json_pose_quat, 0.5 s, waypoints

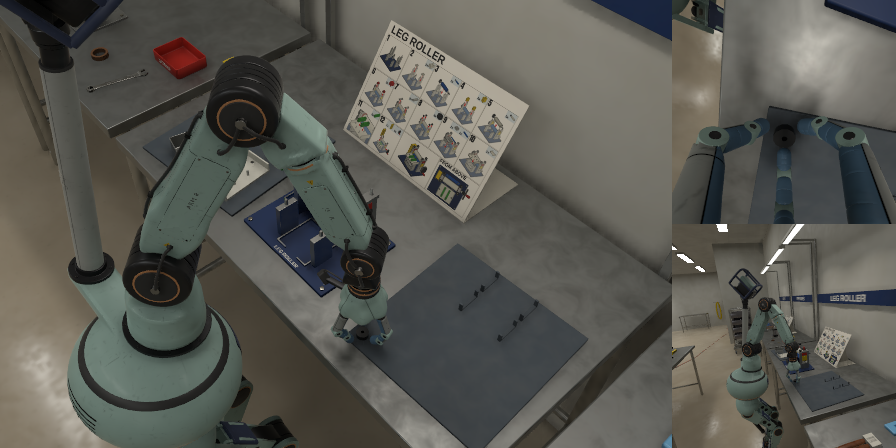R 237 -234 885, 1 -1 -100, 97 -25 1, 37, tips 0 -27 146, 23 13 146, -23 14 146. Base. Camera -294 -781 2076, 43 50 -75, 76 -65 0
{"arm": {"position": [0.237, -0.234, 0.885], "rotation": [0.005, 0.790, 0.613, 0.001], "gripper": 0.037, "thumb": [0.000, -0.027, 0.146], "index": [0.023, 0.013, 0.146], "middle": [-0.023, 0.014, 0.146]}, "base": [0.000, 0.000, 0.000]}

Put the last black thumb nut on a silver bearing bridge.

{"arm": {"rotation": [0.002, 0.794, 0.608, 0.000], "gripper": 0.006, "thumb": [0.000, -0.012, 0.144], "index": [0.007, 0.004, 0.142], "middle": [-0.007, 0.004, 0.142]}}
